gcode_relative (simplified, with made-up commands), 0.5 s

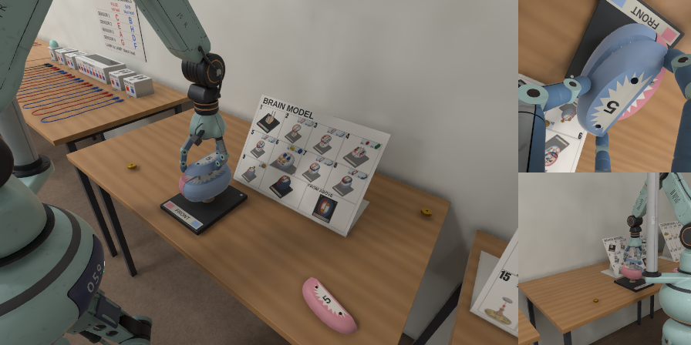R 336 268 162, 0 -2 -100, -68 73 -2, 98, tips 0 -25 146, 65 32 147, -65 33 147. Base. Camera 356 -395 598, 14 80 -58, 99 -15 4

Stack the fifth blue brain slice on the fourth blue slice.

G91 G1 X-0.1 Y0.0 Z-11.7 A0.0 B0.0 C0.0 S82.8
